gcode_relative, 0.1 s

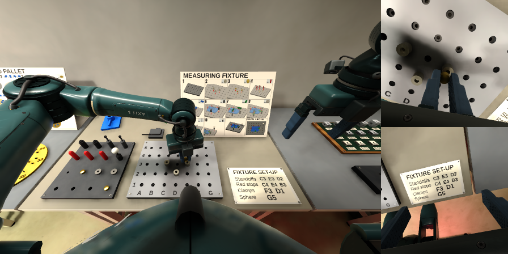R 332 -307 242, 0 0 -100, 0 -100 0, 110. L 371 18 67, 0 0 -100, 26 -97 0, 14. Base. Head 0 44. Camera 112 -1 477, 72 0 -69, 0 -100 0

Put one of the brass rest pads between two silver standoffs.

T2 G91 G1 X0.0 Y0.0 Z0.0 A0.0 B0.0 C0.0 S0.0
